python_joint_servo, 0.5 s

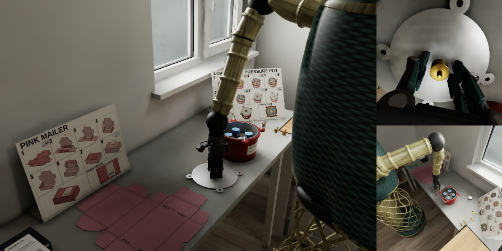R joints 104 -5 25 105 -90 -23 37, 583 26 29, 0 0 -100, 90 -45 0, 48. Torso joints 839. Base. Camera -343 756 810, 76 -49 -44, -54 -84 0
arm.servo_j([1.821, -0.080, 0.433, 1.837, -1.569, -0.401, 0.649])
arm.gripper.move(0.048)
torso.move(0.839)
base.move(0.000, 0.000, 0.000)

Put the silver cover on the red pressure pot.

arm.servo_j([1.822, -0.080, 0.433, 1.838, -1.568, -0.401, 0.648])
arm.gripper.move(0.022)
